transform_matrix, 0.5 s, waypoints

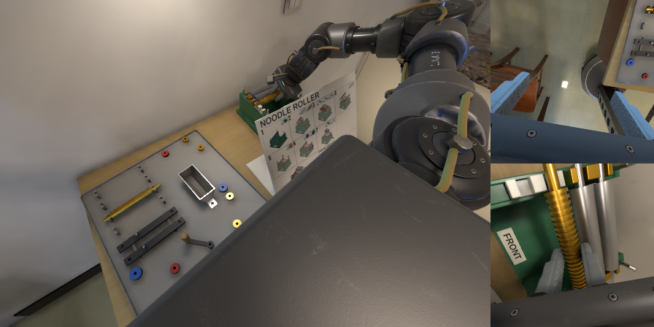R 535 -602 135, 48 -7 -87, 86 -13 49, 24. L 420 399 396, 0 0 -100, -17 -98 0, 110. Base. Head -42 56. Camera 103 -48 670, 42 -37 -83, -67 -74 0
right matrix: 0.144 0.863 0.484 0.535 0.990 -0.126 -0.069 -0.602 0.002 0.489 -0.872 0.135; gripper: 0.024
left matrix: 0.985 -0.173 0.000 0.420 -0.173 -0.985 -0.001 0.399 0.000 0.001 -1.000 0.396; gripper: 0.110
base: 0.000 0.000 0.000
head: -0.733 0.977

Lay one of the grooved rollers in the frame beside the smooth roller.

right matrix: 0.135 0.868 0.478 0.535 0.991 -0.118 -0.065 -0.602 0.000 0.482 -0.876 0.127; gripper: 0.000
left matrix: 0.985 -0.173 0.000 0.421 -0.173 -0.985 -0.002 0.400 0.000 0.002 -1.000 0.396
